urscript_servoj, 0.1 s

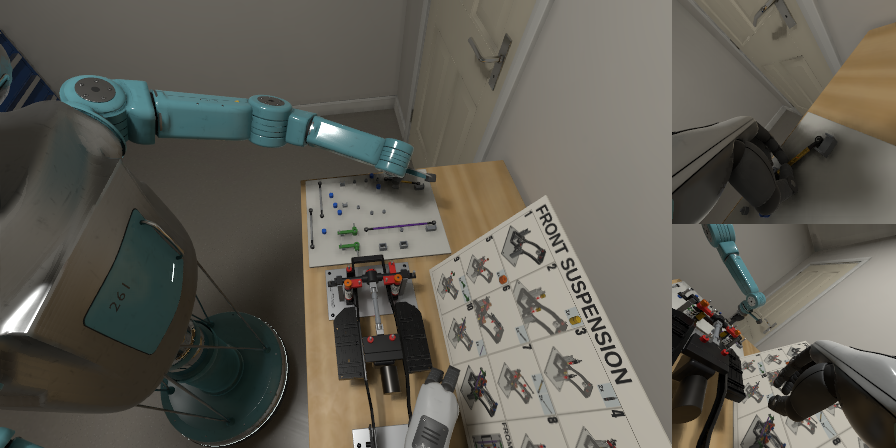R joints 49 19 -13 70 82 -68 -67, 631 -144 145, 35 45 -82, 29 79 55, 12, tips 15 33 124, 21 60 125, 4 60 125. L joints 69 27 -65 50 28 -91 104, 610 391 8, 0 0 -100, -13 -99 0, 0, tips 17 -37 106, 19 -53 108, 6 -44 66. Torso joints 324. Base. Camera 507 -228 732, -7 55 -83, 100 4 -6
servoj([0.8591, 0.3323, -0.2216, 1.2265, 1.4347, -1.1797, -1.1641]) # right
rq_move(223) # right
set_thumb([0.015, 0.033, 0.124]) # right
set_index([0.021, 0.060, 0.125]) # right
set_middle([0.004, 0.060, 0.125]) # right
servoj([1.1963, 0.4749, -1.1362, 0.8755, 0.4889, -1.5890, 1.8164]) # left
rq_move(255) # left
set_thumb([0.017, -0.037, 0.106]) # left
set_index([0.019, -0.053, 0.108]) # left
set_middle([0.006, -0.044, 0.066]) # left
set_torso([0.324])
set_base([0.000, 0.000, 0.0000])

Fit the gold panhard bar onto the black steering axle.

servoj([0.8596, 0.3322, -0.2218, 1.2255, 1.4347, -1.1796, -1.1648]) # right
set_index([0.022, 0.060, 0.125]) # right
servoj([1.2083, 0.4883, -1.1286, 0.9068, 0.4927, -1.6205, 1.8101]) # left
set_thumb([0.018, -0.040, 0.105]) # left
set_index([0.020, -0.050, 0.106]) # left
set_middle([0.006, -0.045, 0.066]) # left
set_base([0.000, 0.000, 0.0001])
